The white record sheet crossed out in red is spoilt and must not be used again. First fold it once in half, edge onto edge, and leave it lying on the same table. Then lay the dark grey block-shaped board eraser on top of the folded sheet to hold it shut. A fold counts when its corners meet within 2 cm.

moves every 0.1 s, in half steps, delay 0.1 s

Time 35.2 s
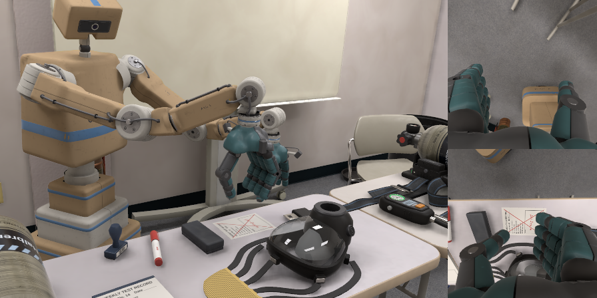C516 R518606520499600500586501550055t500458680i543538684m514538684r486538684l457538684e441568537 L547647622500600500462500408156t500597680i543407683m514407683r486407683l457407683e476600663

hold
hold
R496518502
R498544502
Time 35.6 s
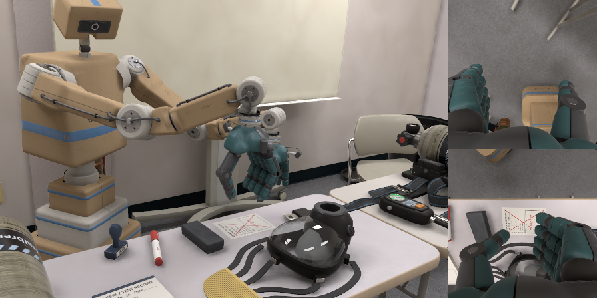C516 R518606520499600500586501551055t500458680i543538684m514538684r486538684l457538684e441567537 L547647622500600500462500408156t500597680i543407683m514407683r486407683l457407683e476600663

R500572502500502500500
R502584502
R498572502
R494544501
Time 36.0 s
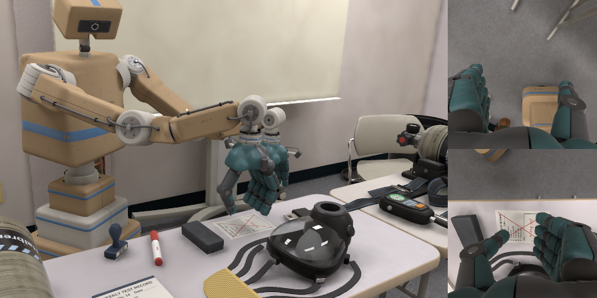C516 R519621520499600500586501550055t500458680i543538684m514538684r486538684l457538684e440572539 L547647622500600500462500408156t500597680i543407683m514407683r486407683l457407683e476600663

R494526503
R494516503
R494510501i500501500m500501500r500501500l500501500
R492512501i500501500m500501500
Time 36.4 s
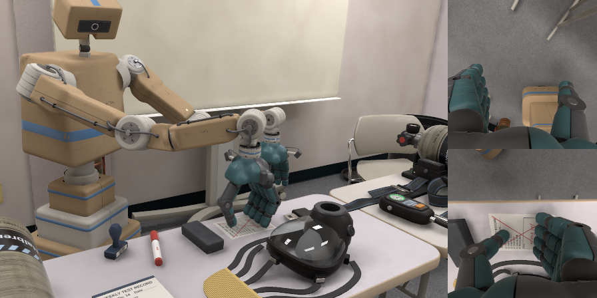C516 R520628520500600499586501550054t500458680i543538684m514538684r486538684l457538684e439576540 L546647622500600500462500408156t500597680i543407683m514407683r486407683l457407683e476600663

hold
Rl500502500
Rr500502500
Rm500502500
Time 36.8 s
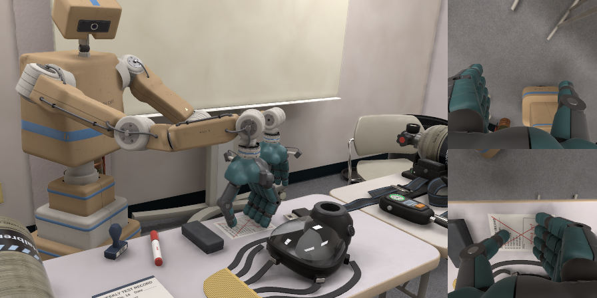C516 R520628520501600499586500550054t500458680i543538683m514538683r486538683l457538683e439576540 L546647622500600500462500408156t500597680i543407683m514407683r486407683l457407683e476600662

hold
Rl500503500
hold
R492508501m500502501r500503501l500503501
R492506501t500502501i500499501m500500501r500500501l500500501
Rt500508500i500493500m500493500r500493500l500493500
R490506501t500512500i500488500m500488500r500488500l500488500
Rt500512500i500488500m500488500r500488500l500488500
Rt500512500i500488500m500488500r500488500l500488500
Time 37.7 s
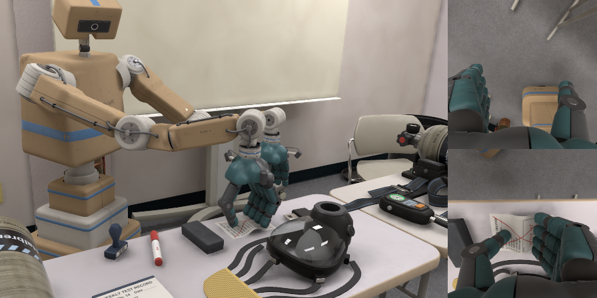C516 R520628520500600499586500550045t500462681i543533683m514533683r486533683l457533683e439576540 L547647622500600500462500408156t500597680i543407683m514407683r486407683l457407683e476600662

Rt500512500i500488500m500488500r500488500l500488500
Rt500512500i500490500m500490500r500490500l500490500
Rt500507500i500495500m500495500r500495500l500495500
Rt500505500i500497500m500497500r500497500l500497500
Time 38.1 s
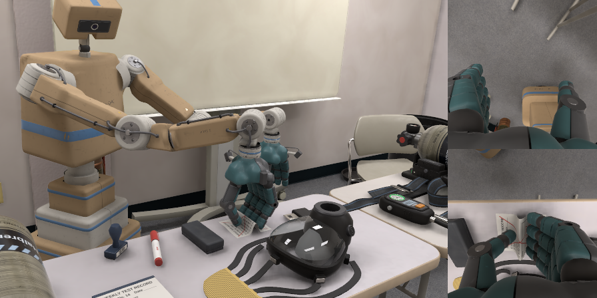C516 R520628520500600499586501550019t500474680i543519683m514519683r486519683l457519683e439575540 L547647622500600500462500408156t500597680i543407683m514407683r486407683l457407683e476600662

Rt500501500i500501500m500501500r500501500l500501500
Rt500503499i500499500m500499500r500499500l500499500
Rt500505498i500498499m500498499r500498499l500498499
Rt500506498
hold
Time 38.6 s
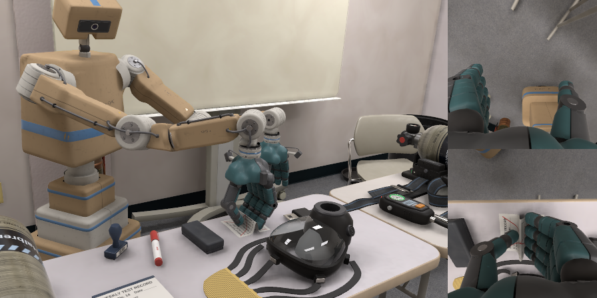C516 R520628520500600499586501550010t500479679i543516683m514516683r486516683l457516683e439575540 L547647622500600500462500408156t500597680i543407683m514407683r486407683l457407683e476600662

Ri500499500m500499500r500499500l500499500
hold
hold
R488494501i500499500m500499500r500499500l500499500
R488482501502502500500
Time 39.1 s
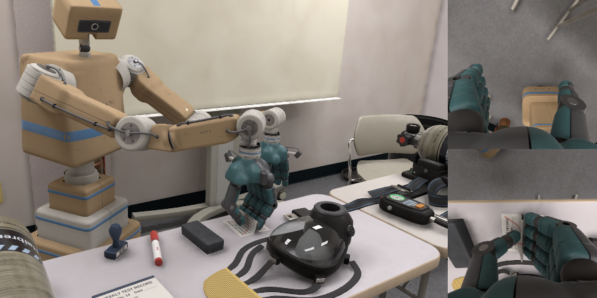C516 R520628520500600499586500550006t500483678i543514682m514514682r486514682l457514682e439576540 L547647622500600500462500408156t500597680i543407683m514407683r486407683l457407683e476600663

R492468499502500498500t500501500
R496458502504500496500
R500454504507500491500
R500458502510500483500
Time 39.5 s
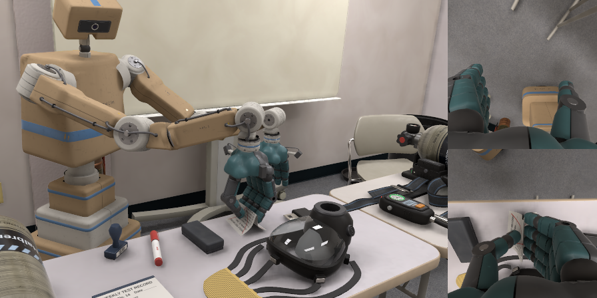C516 R520622520502600501587497550005t500483678i543514682m514514682r486514682l457514682e439576538 L547647622500600500462500408156t500597680i543407683m514407683r486407683l457407683e476600663

R500468502512500477500
R500480502514500477500t500501500
R500488502512500485500
R498494502
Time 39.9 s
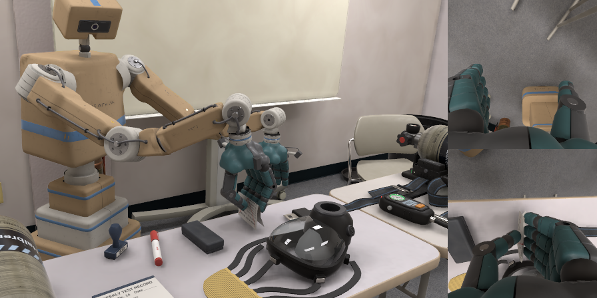C516 R521616521518598510585479549004t500484678i543514682m514514682r486514682l457514682e434582533 L546647622500600500462500408156t500597680i543407683m514407683r486407683l457407683e476600663

Ri500499500m500499500r500499500l500499500
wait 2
Rt500501500
R496496500
R498494498
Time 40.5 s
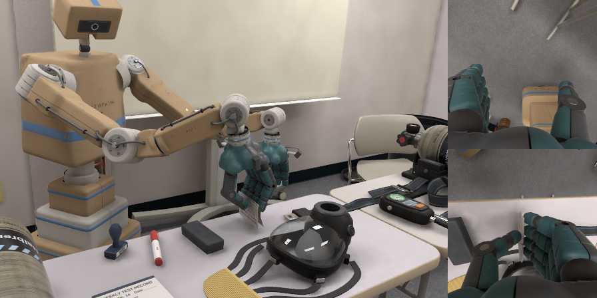C516 R521616521519598511584478549003t500484678i543513682m514513682r486513682l457513682e433583531 L547647622500600500462500408156t500597680i543407683m514407683r486407683l457407683e476600663

hold
hold
R496498502i500499500m500499500r500499500l500499500
hold
R498500502503500494500
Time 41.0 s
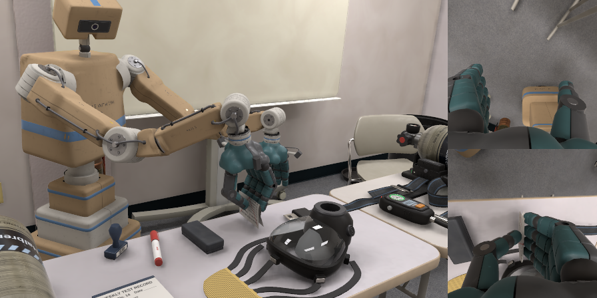C516 R521615521519598511584478549002t500485678i543513682m514513682r486513682l457513682e433582531 L547647622500600500462500408156t500597680i543407683m514407683r486407683l457407683e476600663

R498502502510500481500
R496506500517502472500t500501500
R492510497519502470500
R490516497519500470500
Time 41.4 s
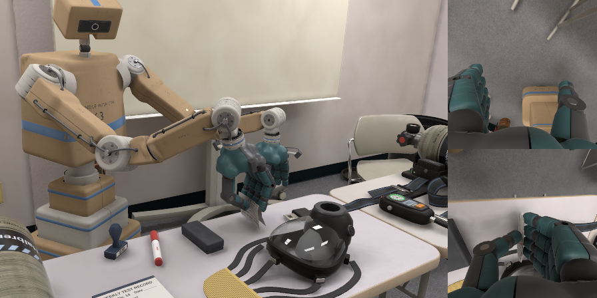C516 R521616521530594517581465547001t500485678i543512682m514512682r486512682l457512682e427589528 L547647622500600500462500408156t500597680i543407683m514407683r486407683l457407683e476600663

R488524497519500468500
R486530495519500468500
R483530492517500470500
R483522492t500499501i500501501m500501501r500501501l500501501
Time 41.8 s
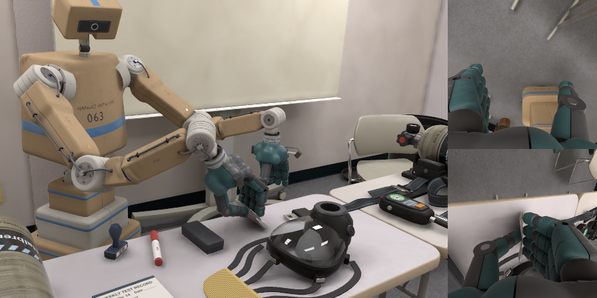C516 R520621520551581529570441540000t500486678i543512682m514512682r486512682l457512682e412602521 L546647622500600500462500408156t500597680i543407683m514407683r486407683l457407683e476600663

R486510495497500508500t500491501i500509501m500509501r500509501l500509501
R490500497485498525500t500483502i500516501m500516501r500516501l500516501
R490496499481498532500t500481502i500516501m500516501r500516501l500516501
R490496497481500532500i500512500m500512500r500512500l500512500
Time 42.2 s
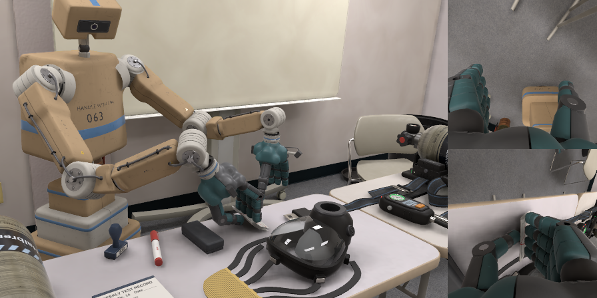C516 R517625518550582529570442541013t500480679i543519683m514519683r486519683l457519683e410604520 L546647622500600500462500408156t500597680i543407683m514407683r486407683l457407683e476600662

R488498497481500534500t500489501
R488500497481500534500t500491501i500503500m500503500r500503500l500503500
R490498497481500532500t500491500
R492496499481500530500
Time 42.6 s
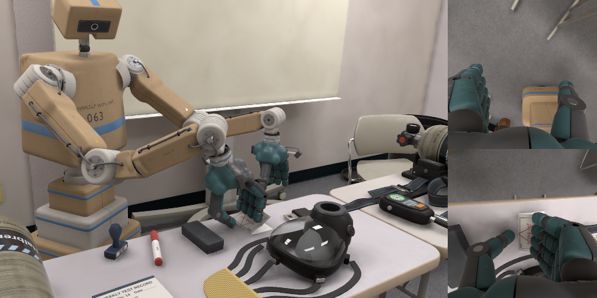C516 R515625517528594517582467547036t500469680i543531683m514531683r486531683l457531683e422595526 L546647622500600500462500408156t500597680i543407683m514407683r486407683l457407683e476600662

R498494504483500528500t500494500
R500492504486500521500t500499500
R498494502493500509500t500502500
R496496502498500502500t500503500
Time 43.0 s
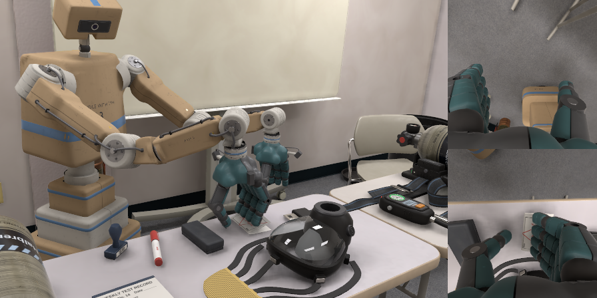C516 R514625517508600505586491550043t500462680i543531684m514531684r486531684l457531684e432586533 L547647622500600500462500408156t500597680i543407683m514407683r486407683l457407683e476600663

hold
hold
hold
R496478500
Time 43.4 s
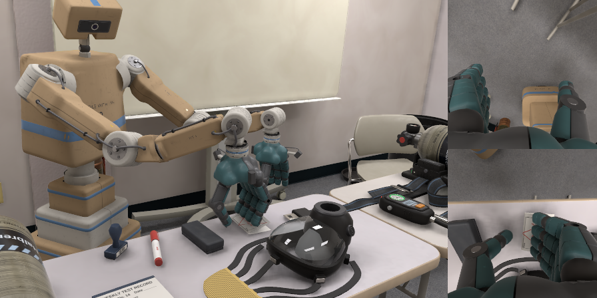C516 R514625517507600504586492550040t500465680i543531684m514531684r486531684l457531684e432585533 L546647622500600500462500408156t500597680i543407683m514407683r486407683l457407683e476600663

R496462500t500502500i500497500m500497500r500497500l500497500
R492466499498504504500t500505500i500495500m500495500r500495500l500495500
R486486501495508512500
R486498501493510513500t500501500i500499500m500499500r500499500l500499500
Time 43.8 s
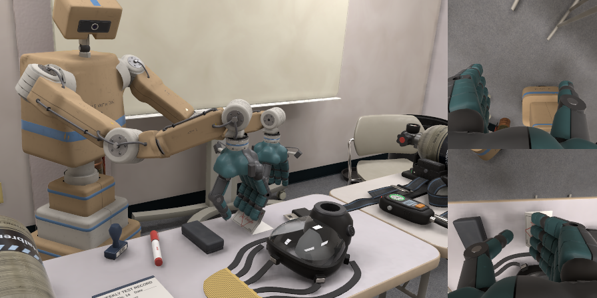C516 R513620516504600503587495548035t500467680i543528684m514528684r486528684l457528684e433583533 L546647622500600500462500408156t500597680i543407683m514407683r486407683l457407683e476600663

R486506501493508511500t500503500i500498500m500498500r500498500l500498500
R488518501495504508500t500502500i500499500m500499500r500499500l500499500
R494526501
R496526502t500506498i500498499m500498499r500498499l500498499
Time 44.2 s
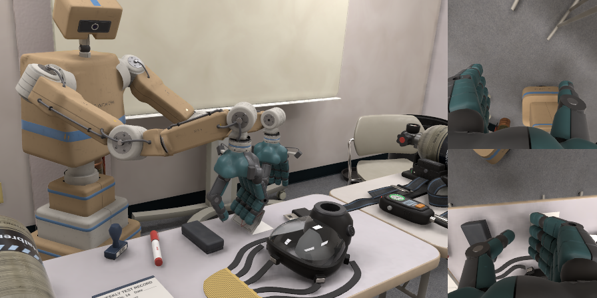C516 R512623516497600499590503544030t500470680i543526683m514526683r486526683l457526683e435581535 L547647622500600500462500408156t500597680i543407683m514407683r486407683l457407683e476600663

R496518502t500501500i500501500m500501500r500501500l500501500
R496512502i500501500m500501500r500501500l500501500
R496508502
R494504501
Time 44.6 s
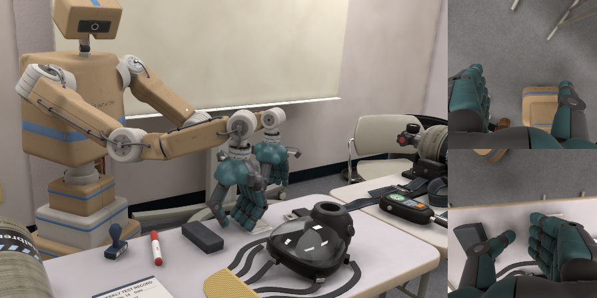C516 R512627516497600498590503544028t500471680i543526683m514526683r486526683l457526683e435583536 L546647622500600500462500408156t500597680i543407683m514407683r486407683l457407683e476600663

hold
hold
Rl500501501
R496492500r500501501e508472503 L498484500e505480492
R496474500e508452505 L498468500e503460492
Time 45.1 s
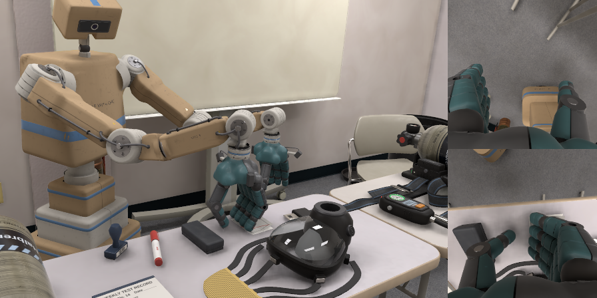C516 R512628516498600498590503544029t500471680i543526683m514526683r486526683l457526683e434584536 L547647622500600500462500408156t500597680i543407683m514407683r486407683l457407683e476600662

R496454502e508436505 L498450500e503444492
R494440503e508430505 L496442502e503440492
R494450501e507434507 L496452502e503442492
R496462500e505438507 L498462502e501446492
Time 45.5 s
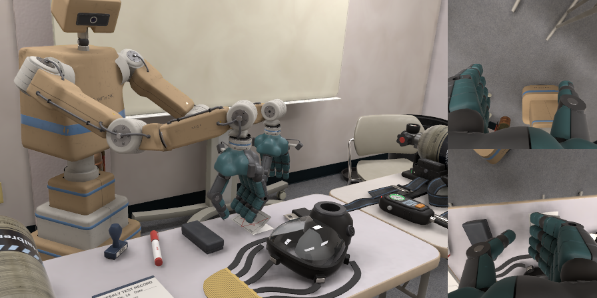C516 R512619516497600499590503544030t500471680i543527684m514527684r486527684l457527684e434575536 L547638622500600500462500408156t500597680i543407683m514407683r486407683l457407683e476592662

R496466502e505440507 L496466500e501448492
R496464502e505440507 L496464500e501446492
R494462501e505438507 L496462502e501446492
R494470501e505440507 L496470502e501446492
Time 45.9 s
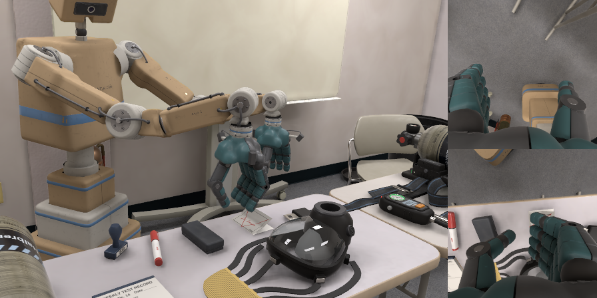C516 R512612516497600499590503544030t500471680i543527684m514527684r486527684l457527684e434565537 L547630622500600500462500408156t500597680i543407683m514407683r486407683l457407683e475582662

Re505454507 Le501460490
hold
R494500501
hold
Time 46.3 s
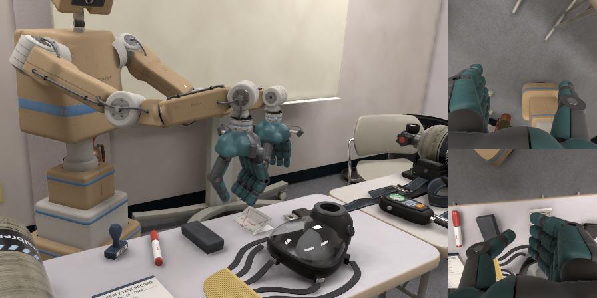C516 R511609516497600499590503544030t500471680i543527684m514527684r486527684l457527684e434559538 L547627622500600500462500408156t500597680i543407683m514407683r486407683l457407683e474576662

hold
R479496488500498496500t500497501i500502500m500502500r500502500l500502500
R461498472501494492500t500491501i500508500m500508500r500508500l500508500
R442502454503490490500t500486500i500513500m500513500r500513500l500513500
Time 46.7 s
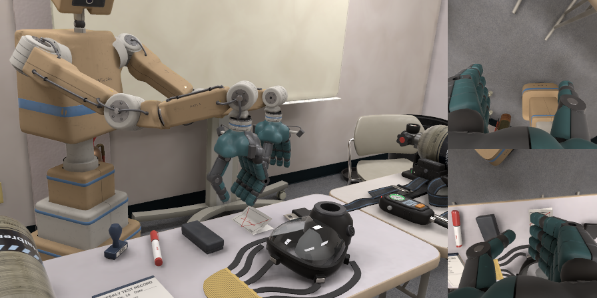C516 R510608515498600499589502545030t500471680i543527684m514527684r486527684l457527684e432562537 L547627622500600500462500408156t500597680i543407683m514407683r486407683l457407683e474577662

R433502445503488488500t500482500i500516500m500516500r500516500l500516500
R431504445503488488500t500486500i500512500m500512500r500512500l500512500
R438502452503488490500
R450500461503492492500
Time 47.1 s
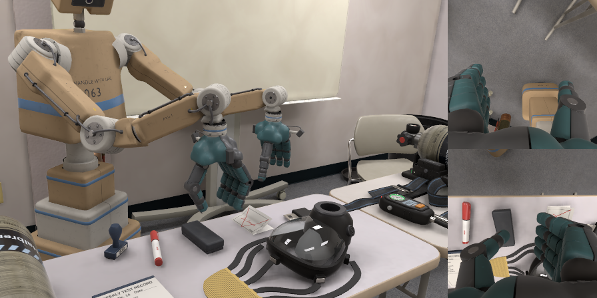C516 R498610505507600500585494552060t500456681i543542684m514542684r486542684l457542684e418575526 L547627622500600500462500408156t500597680i543407683m514407683r486407683l457407683e474577662

R465500472503494494500
R479498488500496498500
R492496497
hold
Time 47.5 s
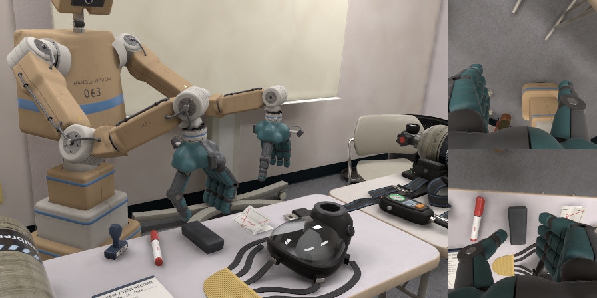C516 R490610498512599502582489557067t500452681i543545684m514545684r486545684l457545684e409580519 L546627622500600500462500408156t500597680i543407683m514407683r486407683l457407683e474576662

hold
hold
hold
R500496504
hold
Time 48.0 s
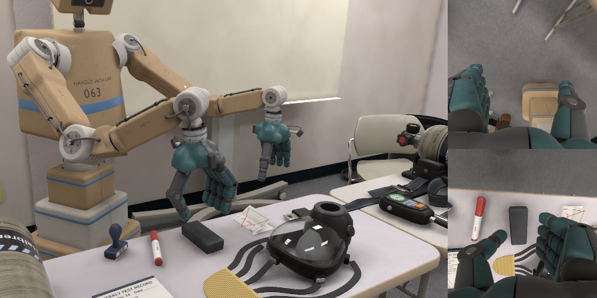C516 R490610498511599501582490557067t500452681i543545684m514545684r486545684l457545684e409579519 L547627622500600500462500408156t500597680i543407683m514407683r486407683l457407683e474577662

hold
hold
R498518498t500498500i500502500m500502500r500502500l500502500
R499542492
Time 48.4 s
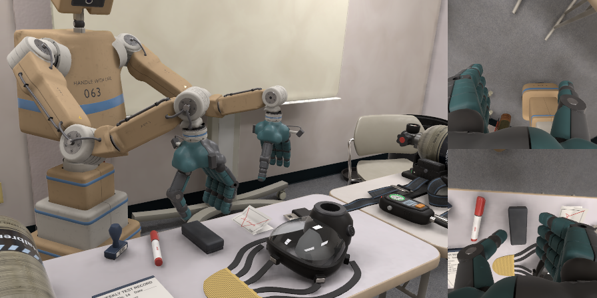C516 R490611498512599501582490557067t500452681i543545684m514545684r486545684l457545684e409579519 L547627622500600500462500408156t500597680i543407683m514407683r486407683l457407683e474577662

R499556494
R498552498
R498540502
R496528502
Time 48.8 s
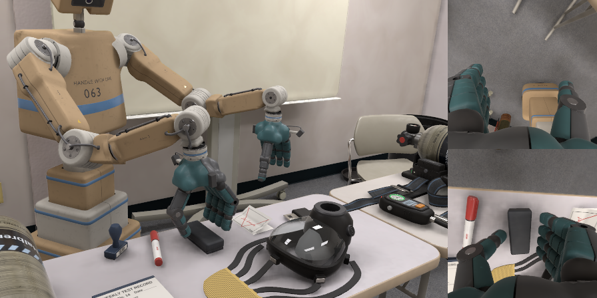C516 R490623497511599502582490557070t500451680i543546684m514546684r486546684l457546684e407583521 L547627622500600500462500408156t500597680i543407683m514407683r486407683l457407683e474577662

R498512502
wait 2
Rt500503500i500497500m500497500r500497500l500497500
Rt500508500i500491500m500491500r500491500l500491500
Rt500512500i500488500m500488500r500488500l500488500
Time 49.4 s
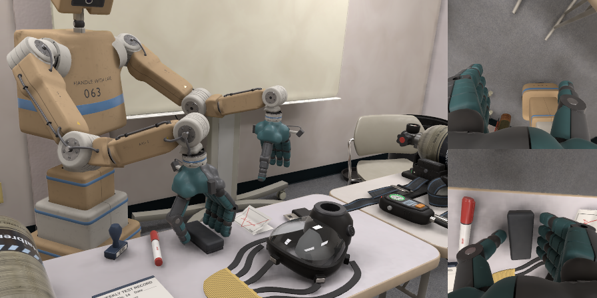C516 R490626497511599501582490557069t500451680i543546684m514546684r486546684l457546684e406585522 L547627622500600500462500408156t500597680i543407683m514407683r486407683l457407683e474577662

Rt500501500i500499500m500499500r500499500l500499500
Rt500507498i500498499m500498499r500498499l500498499
Rt500503500i500497500m500497500r500497500l500497500
Rt500505500i500495500m500495500r500495500l500495500
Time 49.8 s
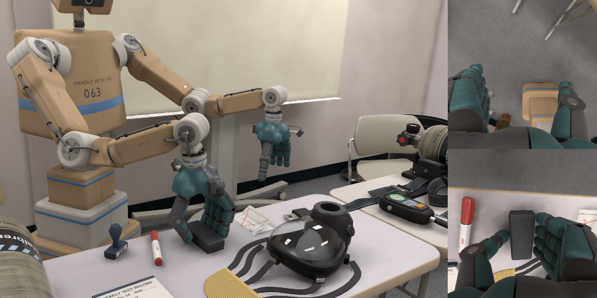C516 R490626497511599501582490557056t500457680i543539684m514539684r486539684l457539684e406585522 L547627622500600500462500408156t500597680i543407683m514407683r486407683l457407683e474577662

Rt500504500i500495500m500495500r500495500l500495500
Rt500506499i500499500m500499500r500499500l500499500
Rt500515497i500496499m500496499r500496499l500496499
R498494502t500520494i500494498m500494498r500494498l500494498
R498484502t500518495
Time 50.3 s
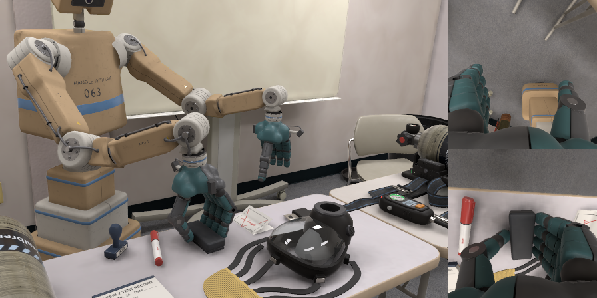C516 R490626497511599501582490557049t500461680i543536684m514536684r486536684l457536684e406585522 L547627622500600500462500408156t500597680i543407683m514407683r486407683l457407683e474577662

R498470502t500517496i500492498m500492498r500492498l500492498
R498452502t500515496
R498438502t500515497
R498434502
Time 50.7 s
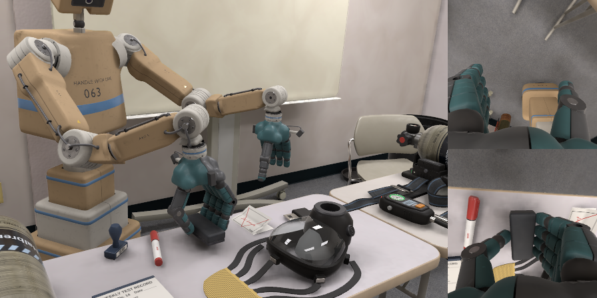C516 R490619497512599501582490557048t500462679i543536683m514536683r486536683l457536683e407583521 L547627622500600500462500408156t500597680i543407683m514407683r486407683l457407683e474577662

R498442502
R500462502
hold
hold
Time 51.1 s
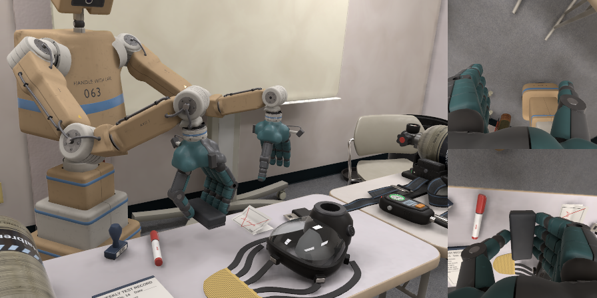C516 R490609497512599501582490557048t500462680i543536683m514536683r486536683l457536683e409578518 L547627622500600500462500408156t500597680i543407683m514407683r486407683l457407683e474577662

R518496518
R543494534
R565492553
R578494564
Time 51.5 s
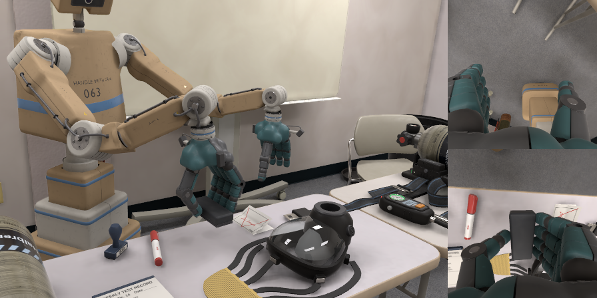C516 R497609501511599502582490556048t500462680i543536683m514536683r486536683l457536683e413577521 L547627622500600500462500408156t500597680i543407683m514407683r486407683l457407683e474577662

R585496571
R584498569
R574500564
R563506557
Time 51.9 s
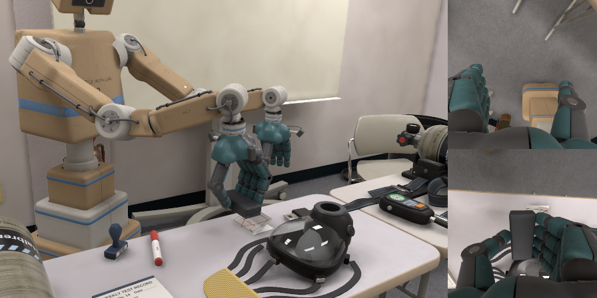C516 R516610515510599502582490557048t500462680i543536683m514536683r486536683l457536683e428567534 L547627622500600500462500408156t500597680i543407683m514407683r486407683l457407683e474577662

R544516541
R524522524500502498500
R507516511
hold
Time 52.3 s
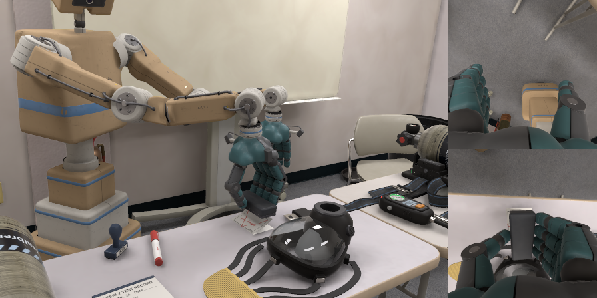C516 R525614523510599502583491556048t500462680i543536683m514536683r486536683l457536683e436556542 L547627622500600500462500408156t500597680i543407683m514407683r486407683l457407683e474577662

hold
hold
hold
hold
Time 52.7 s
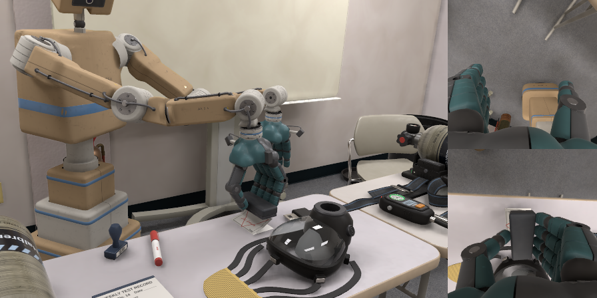C516 R526615523511599502582490556048t500462680i543536683m514536683r486536683l457536683e437556542 L547627622500600500462500408156t500597680i543407683m514407683r486407683l457407683e474577662

R490494501
R488494501
hold
hold
R492496501
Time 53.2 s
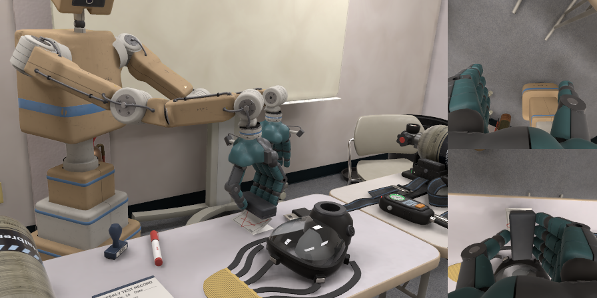C516 R525614523511599502582490556048t500462680i543536683m514536683r486536683l457536683e436557542 L547627622500600500462500408156t500597680i543407683m514407683r486407683l457407683e474577662

hold
R492508501
R492528503
R490540503
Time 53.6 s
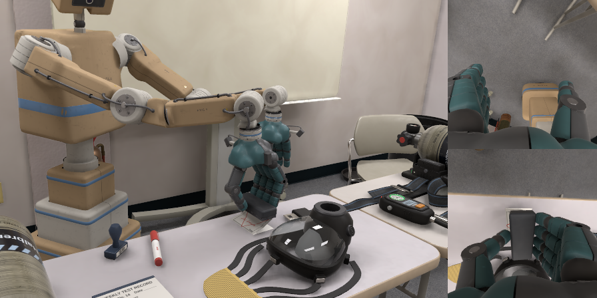C516 R525616523511599502582490556048t500462680i543536683m514536683r486536683l457536683e436557542 L547627622500600500462500408156t500597680i543407683m514407683r486407683l457407683e474577662

R492536503
R492522501
R490508503
R488502503t500508498i500496499m500496499r500496499l500496499
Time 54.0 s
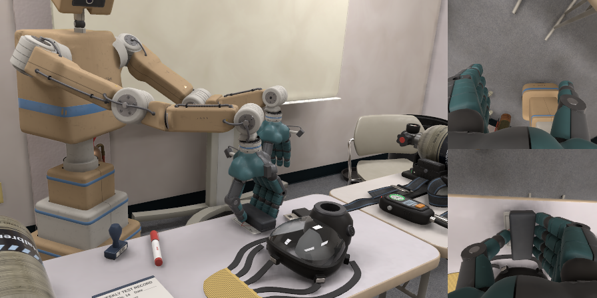C516 R525624523511599502582490556048t500462680i543536683m514536683r486536683l457536683e436557543 L547627622500600500462500408156t500597680i543407683m514407683r486407683l457407683e474577662

Rt500501500i500501500m500501500r500501500l500501500
Rt500499500
Rt500498500i500502500m500502500r500502500l500502500
Rt500498500i500502500m500502500r500502500l500502500
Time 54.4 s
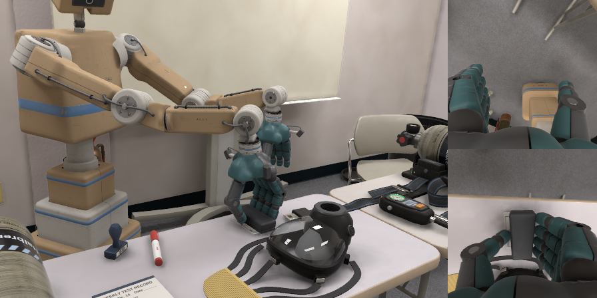C516 R525625523511599502582490556051t500460680i543537683m514537683r486537683l457537683e436558543 L547627622500600500462500408156t500597680i543407683m514407683r486407683l457407683e474577662

Rt500497500i500503500m500503500r500503500l500503500
Rt500491500i500508500m500508500r500508500l500508500
Rt500490500i500509500m500509500r500509500l500509500
hold
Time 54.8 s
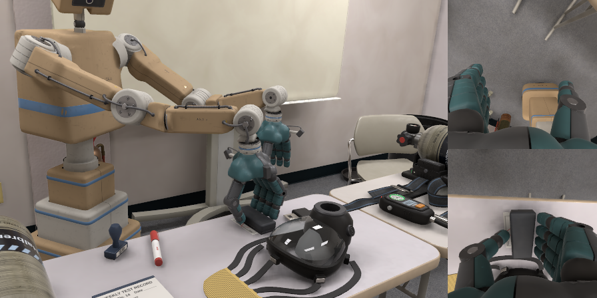C516 R525625523511599502582490556061t500456680i543542683m514542683r486542683l457542683e436558543 L547627622500600500462500408156t500597680i543407683m514407683r486407683l457407683e474577662

hold
hold
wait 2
R490496503
hold
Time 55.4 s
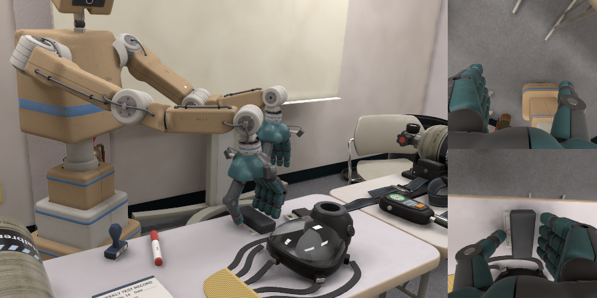C516 R525625523511599502582490556072t500450680i543548683m514548683r486548683l457548683e436558543 L547627622500600500462500408156t500597680i543407683m514407683r486407683l457407683e474577662

hold
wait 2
R490480503
R490462503
R490448501
